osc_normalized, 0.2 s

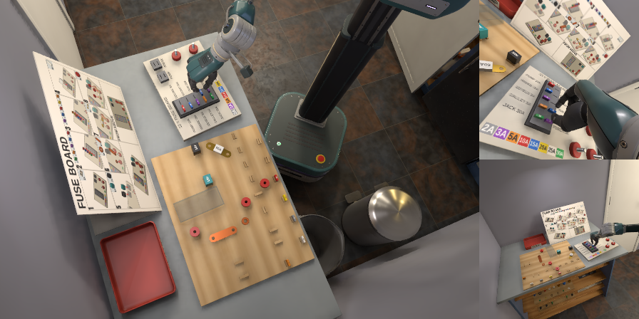R 336 -435 64, 4 -4 -100, 69 -72 5, 6, tips 15 33 124, 15 61 126, 7 45 66, -10 42 59, -22 40 54. Base. Camera 839 -220 1045, -32 -3 -95, -33 94 8

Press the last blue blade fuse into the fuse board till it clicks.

[-0.043, 0.049, 0.005, 0.000, 0.000, 0.000, 0.87, 0.000, 0.000, 0.000, 0.000, 0.000, 0.000, 0.000, -0.008, 0.012, 0.000, 0.000, 0.000, 0.004, -0.009, 0.013, 0.000, 0.000, 0.000]
